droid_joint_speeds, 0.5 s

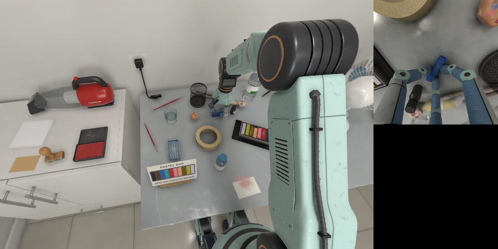R joints 5 33 90 1 47 -13, 512 -49 15, -4 0 -100, 99 12 -4, 23, tips 0 -19 146, 17 10 147, -17 10 146. Torso joints 147. Base. Head -10 56. Camera 53 198 635, 55 -10 -83, -17 -98 0

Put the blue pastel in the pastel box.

[0.00, 0.00, 0.00, 0.00, 0.00, 0.00, 1.00, 0.000, 0.018, -0.006, -0.017, -0.012, -0.006, 0.016, -0.012, -0.006, 0.000, 0.000, 0.000, 0.000, 0.00, 0.00]
